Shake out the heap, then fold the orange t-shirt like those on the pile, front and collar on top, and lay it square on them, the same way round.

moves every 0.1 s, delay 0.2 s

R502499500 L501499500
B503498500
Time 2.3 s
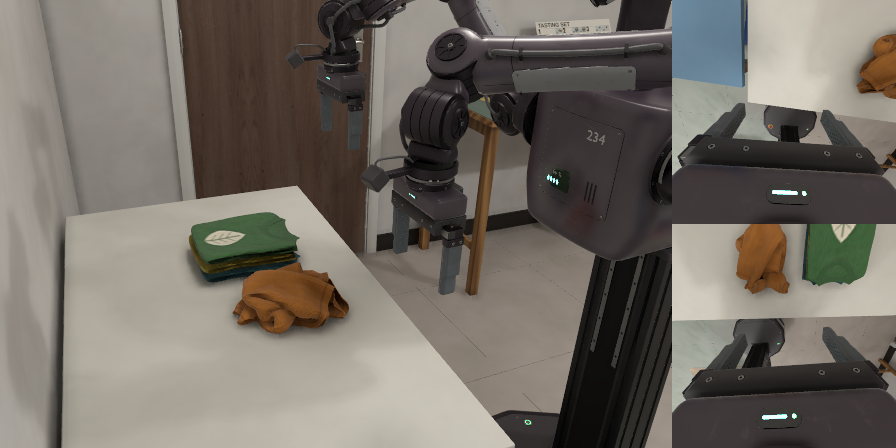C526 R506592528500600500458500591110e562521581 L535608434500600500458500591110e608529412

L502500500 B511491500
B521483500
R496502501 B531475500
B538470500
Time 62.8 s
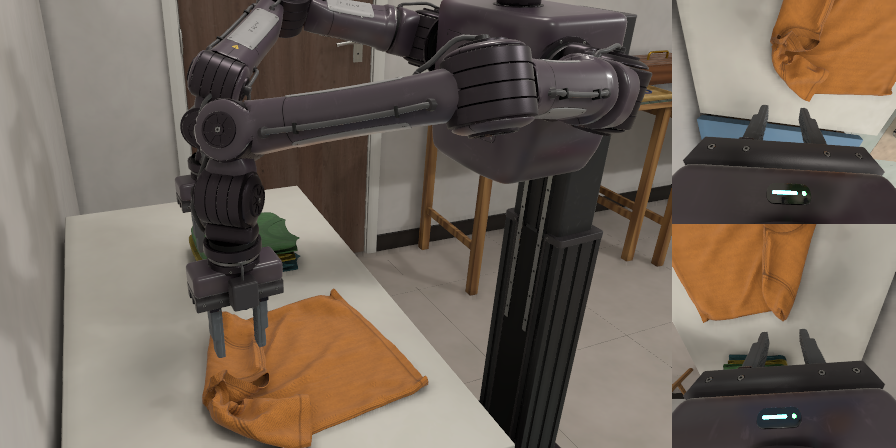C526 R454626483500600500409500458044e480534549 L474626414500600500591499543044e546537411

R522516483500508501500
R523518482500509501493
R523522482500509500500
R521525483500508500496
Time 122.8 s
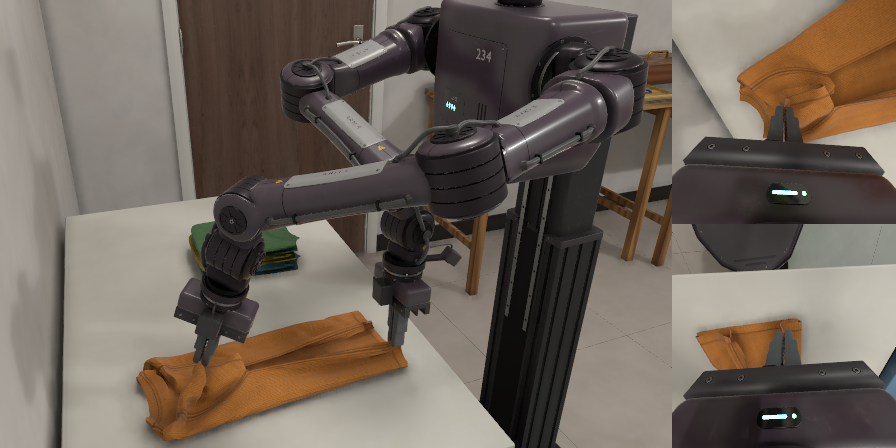C526 R530660463496600495541497409002e492567522 L452655443468594508593533486003e541564417

R498507505 L498509507
R499507505 L499509506
R500506504 L499508505
R500503502
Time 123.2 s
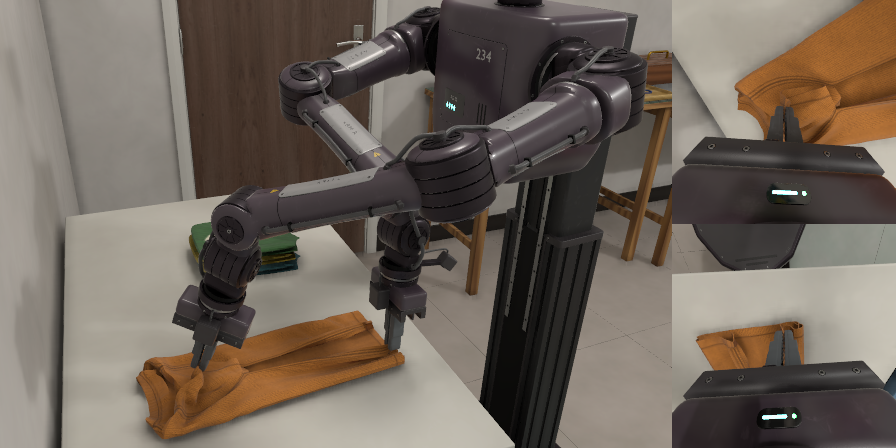C526 R529664464496600495541497409002e492568523 L450660446468594508593533486003e539567420

hold
L501499501
hold
hold
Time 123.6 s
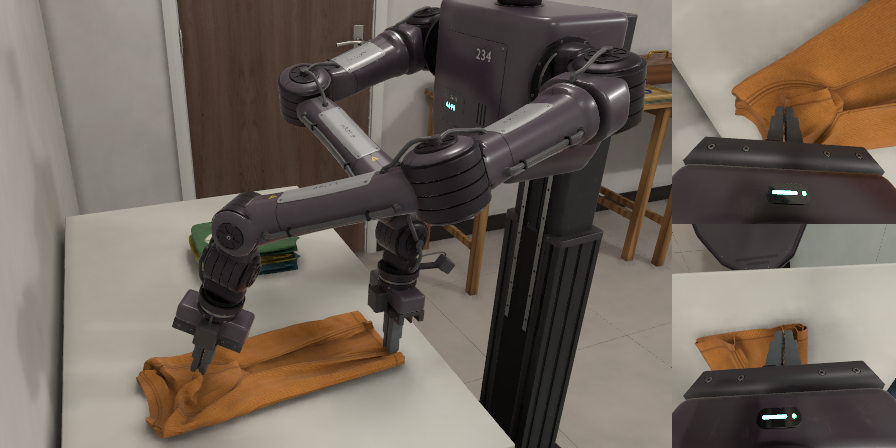C526 R529665465496600495541497409002e492569523 L450662446468594508593533486003e539567421

R501500502 L502500503
L503500506
R500500502 L504500507500499500500
R500500503 L504501507
R500501503 L504501507
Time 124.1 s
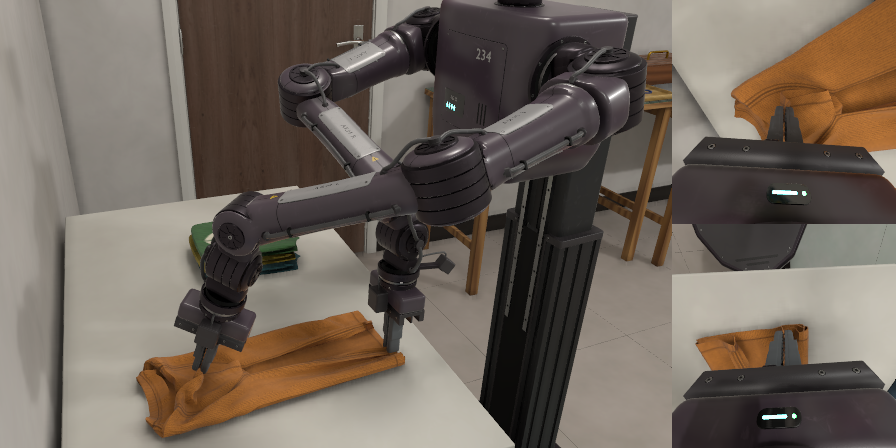C526 R529666465496600495541496409002e491569524 L451662448468594508594533486003e539568421

L503500506
L502500503
hold
L501499501
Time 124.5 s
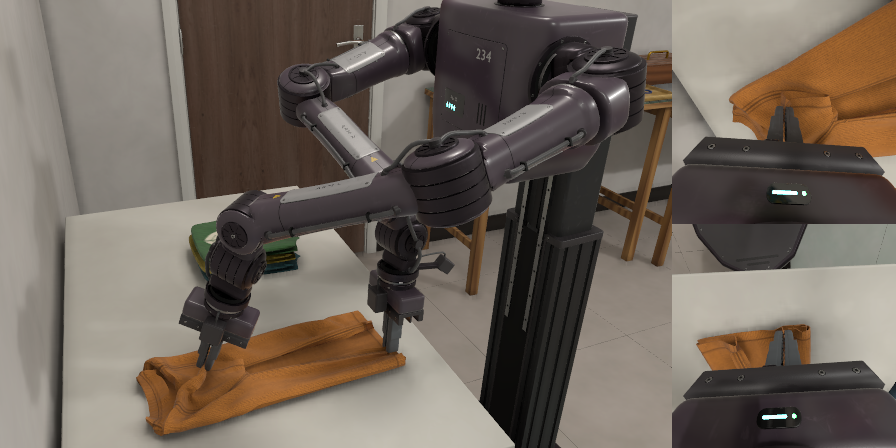C526 R529666466497600495541496409002e491569524 L452663450468594508594533486003e539568421

Le496498504
hold
hold
hold
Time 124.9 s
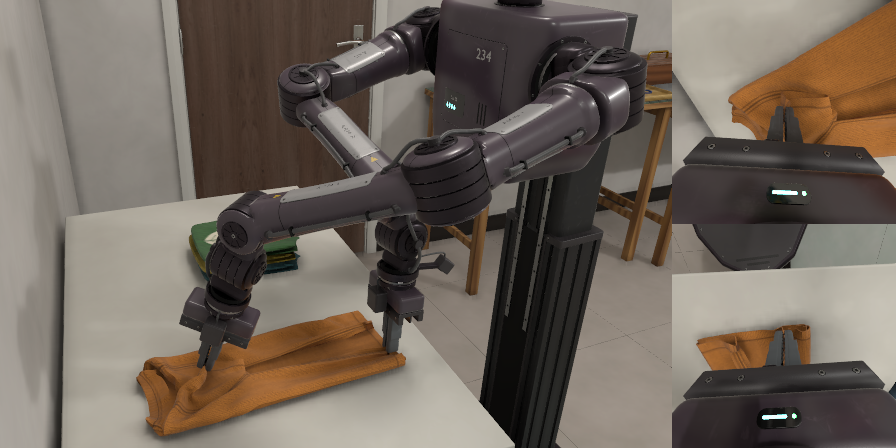C526 R529666466496600495541496409002e491569524 L452663450468595508594533487003e539567421

R500500501500500500510 L501499501500500500510
R500500501500500500508 L501499501500500500508
hold
R501499501
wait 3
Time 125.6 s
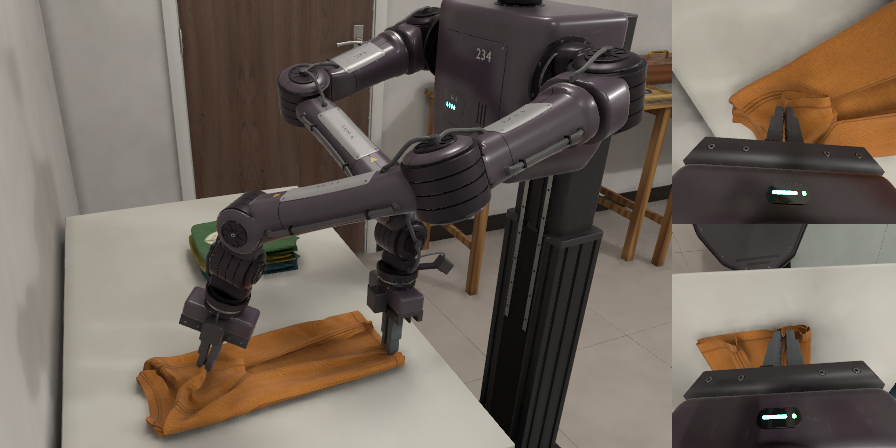C526 R529666466497600495541497409010e491569524 L452663450468595508594532486011e539567421

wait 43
R501499501500500500510 L501499501500500500510
hold
hold
R500500501
R500500501500500500510 L501499501500500500510
hold
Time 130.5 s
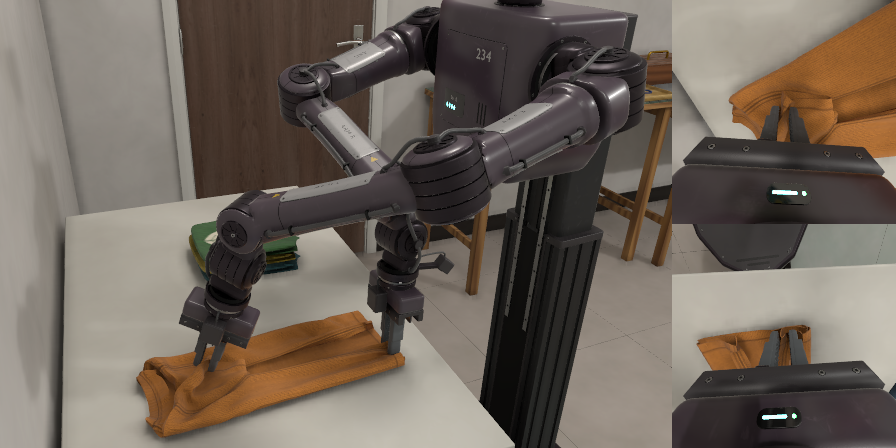C526 R529666466497600495541497409020e491569524 L452663450468595508594532487021e539567421

hold
hold
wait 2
R500490502500500500503 L502496501
R500480503500500500507 L503491502500500500503
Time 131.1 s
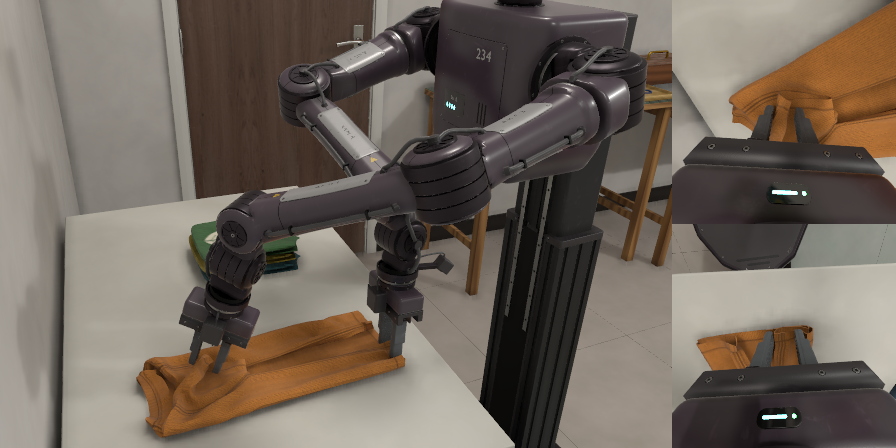C526 R529666466497600495541497409030e491569524 L452663450469595508594532487031e539567421

R500475503e494479501 L503488502
R499475504500500500511e495473499 L504488501500500500504
R499477505e495479502 L504488500
R498480506500500500503e494482506 L504487500
